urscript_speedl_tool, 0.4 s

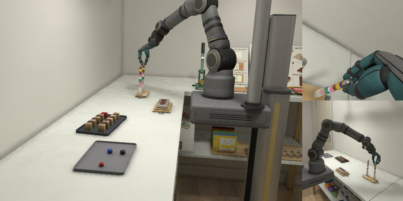R -34 203 1754, 1 100 -1, -85 2 53, 4, tips 11 31 104, 20 47 106, 5 48 105. Base. Camera 1174, 1 23 97, 100 -3 0

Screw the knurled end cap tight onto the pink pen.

speedl(in_tool([0.004, 0.003, 0.000, -0.01, 0.02, 1.61]), a=5)
rq_move(255)
set_thumb([0.004, 0.010, -0.006])
set_index([0.000, -0.003, 0.000])
set_middle([-0.001, -0.009, -0.004])
set_base([0.000, 0.000, 0.000])
